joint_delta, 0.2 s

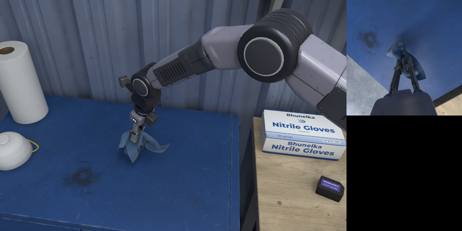R joints -17 65 66 0 34 0, 598 178 113, 26 7 -96, 29 -96 1, 6. Camera 99 439 680, 59 -45 -67, -59 -80 1

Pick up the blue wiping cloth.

R531479552503540497499
